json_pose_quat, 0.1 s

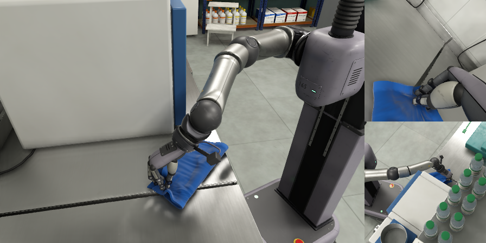R 682 83 919, 8 6 -99, 96 -28 6, 0, tips 13 30 106, 18 42 105, 3 43 106, -10 39 102. Camera 846 498 1437, -37 -71 -60, -88 47 0
{"arm": {"position": [0.682, 0.083, 0.919], "rotation": [0.002, -0.797, -0.602, -0.051], "gripper": 0.000, "thumb": [0.013, 0.030, 0.106], "index": [0.018, 0.042, 0.105], "middle": [0.003, 0.043, 0.106], "ring": [-0.010, 0.039, 0.102]}}

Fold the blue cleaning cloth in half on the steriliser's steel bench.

{"arm": {"position": [0.681, 0.084, 0.923], "rotation": [0.000, -0.800, -0.598, -0.054], "thumb": [0.016, 0.068, 0.089], "index": [0.015, 0.025, 0.097], "middle": [0.004, 0.034, 0.101], "ring": [-0.010, 0.038, 0.102]}}
